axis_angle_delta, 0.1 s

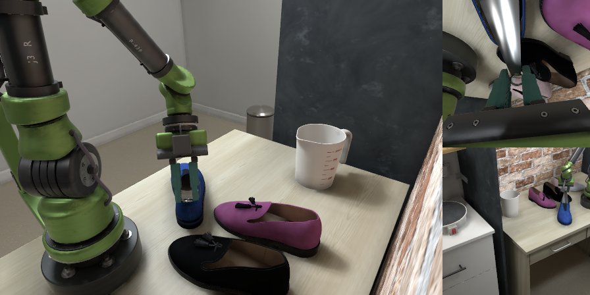R 163 -95 850, -33 -38 -87, 76 -65 -1, 22. Camera -88 -424 1176, 64 60 -48, 67 -74 -3

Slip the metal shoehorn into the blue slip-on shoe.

position: 0.4 0.4 -1.0; rotation: 0.69 -0.72 0.07 0.4; gripper: 0.0
